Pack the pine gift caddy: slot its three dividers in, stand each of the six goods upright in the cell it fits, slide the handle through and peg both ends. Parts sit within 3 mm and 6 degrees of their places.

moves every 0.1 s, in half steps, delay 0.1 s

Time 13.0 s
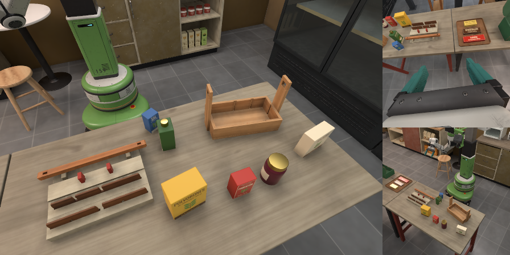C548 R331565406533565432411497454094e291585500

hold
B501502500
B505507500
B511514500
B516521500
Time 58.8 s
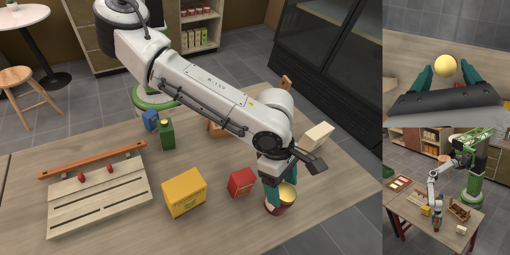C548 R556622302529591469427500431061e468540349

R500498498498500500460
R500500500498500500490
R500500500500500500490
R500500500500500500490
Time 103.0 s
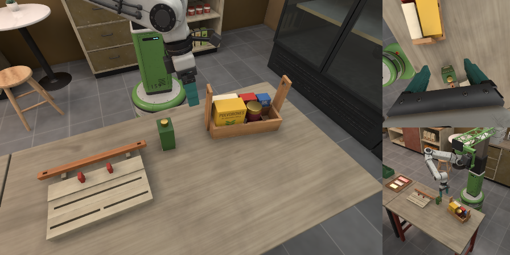C548 R494593361520598494520490403084e406505369

R407534475520490480500
R417546478520490478500
R440562484514492481500
R465570491507496487500
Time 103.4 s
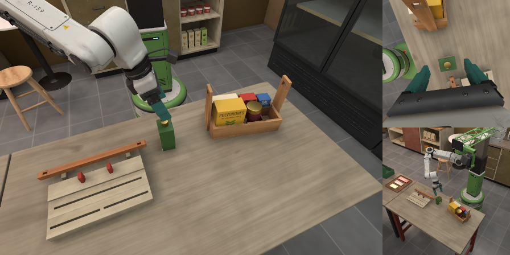C548 R477603356534594508526499403084e387520387

R488560497
R500542500500498500500
R504522502
hold
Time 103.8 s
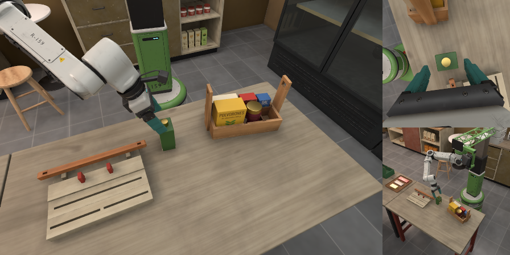C548 R475612356536593510527500404084e387528388

hold
hold
R504514500500502500500
R510528501500502500460
R513536505500500500460
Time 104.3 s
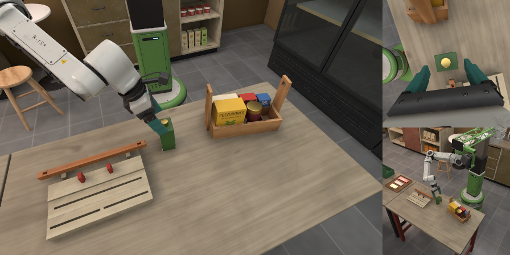C548 R476614356536593510526500403084e388530387

R513532505500500500460
R508520503
hold
R500500500500500500460
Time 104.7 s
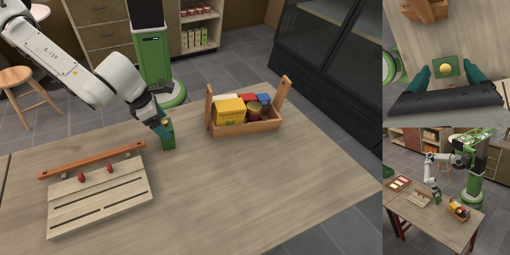C548 R478620357536593510526500403073e389533385

R500498500500500500460
R500498500500500500460
R500498500500500500490
R500498500500500500490
R500498500500500500490
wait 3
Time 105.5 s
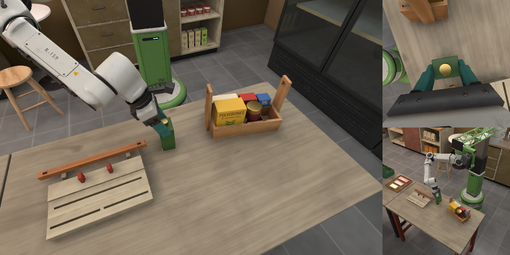C548 R478620357536593510526500403059e389533385

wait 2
R500484500
R504464500
R518440494
R537424488
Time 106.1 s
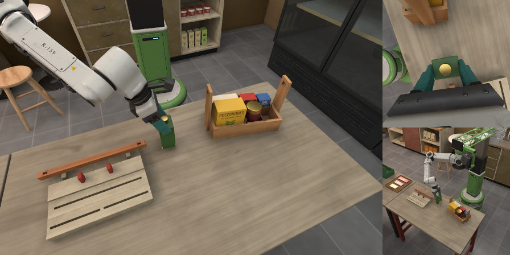C548 R480613356536593510526500403059e389529384

R562426480500502500500
R582436474
R594452471500502500500
R599462468500504500500
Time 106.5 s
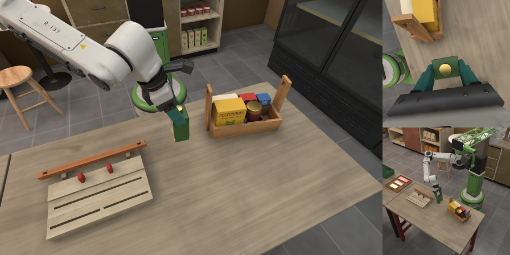C548 R495600351536593509525500403059e400521372

R606470470
R606472474500504498500
R607474486
R606474498498504500500
